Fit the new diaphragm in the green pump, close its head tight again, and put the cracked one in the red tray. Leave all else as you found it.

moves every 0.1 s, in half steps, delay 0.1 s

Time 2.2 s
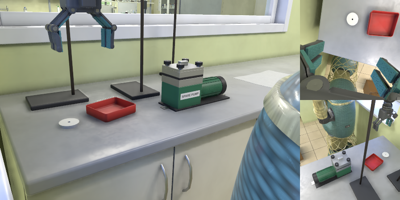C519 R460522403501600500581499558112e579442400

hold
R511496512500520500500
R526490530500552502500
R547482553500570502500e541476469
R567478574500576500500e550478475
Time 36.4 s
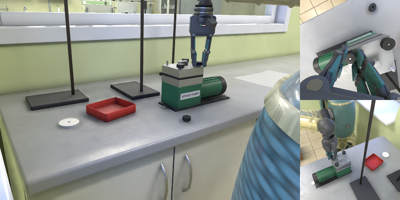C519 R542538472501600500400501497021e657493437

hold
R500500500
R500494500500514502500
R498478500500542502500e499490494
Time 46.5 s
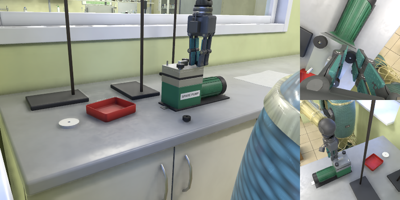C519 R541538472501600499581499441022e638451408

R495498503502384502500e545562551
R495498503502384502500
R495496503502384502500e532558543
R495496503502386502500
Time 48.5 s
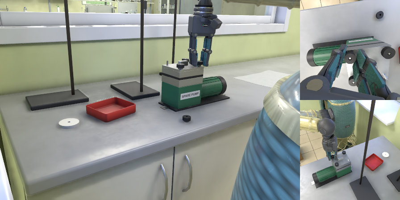C519 R541538472500600500402500478033e657494438

R498496500500502500500
R500486500500528500500
R500474498500558500500
R498476498500582502500
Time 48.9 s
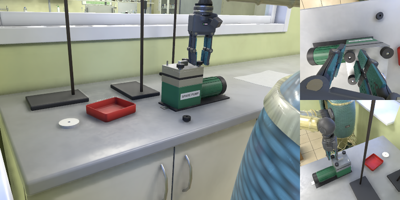C519 R541537472500600500401500484032e656493437

R498490498500598502500e496476487
R500498500498606500500e496476487
R500500500498606500500
R498498500500606500500
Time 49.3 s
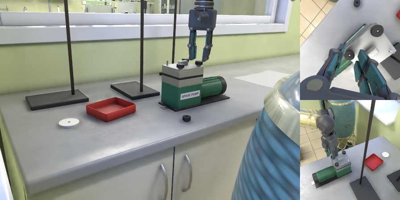C519 R542534472500600500414500551032e656487434

R498498498500606500500e495470481
R498500498500606500500
R498500500500608500500e493468479
R498498500500610500500
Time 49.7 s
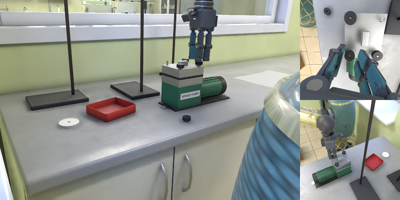C519 R541534472500600500476500597032e654480430

R498498498500610500500
R498498498500612502500e488458470
R498498498500612502500
R500500500500610500500e480454469
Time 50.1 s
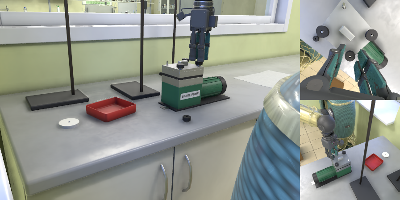C519 R541533472500600500556500583032e652471424

R498500500500612500500
R498500498500614500500e471448460
R500498498498616500500
R500498500498616500500e460444452
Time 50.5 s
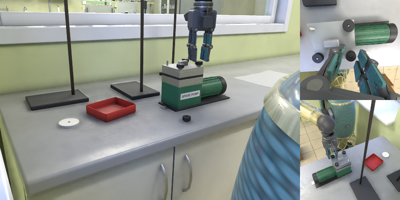C519 R541534472500600500599500514032e647460416

R498498500500618500500
R498500498500616500500e449442444
R500498498500616500500e445446444
R500502500500612500500e439450445
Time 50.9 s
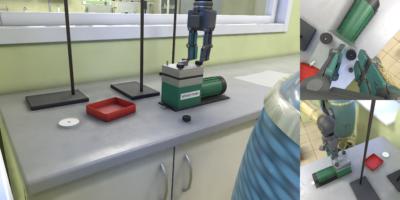C519 R541533472500600500574500432032e637448405

R500514500500598500500
R500526498500578498468e444470466
R500520500500544498500
R500508500500516500500
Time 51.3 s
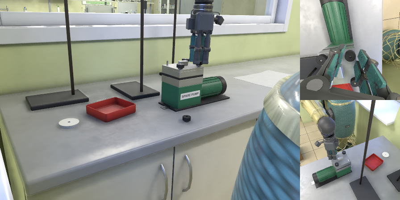C519 R541536472500600500510500400032e624439395

hold
hold
hold
hold
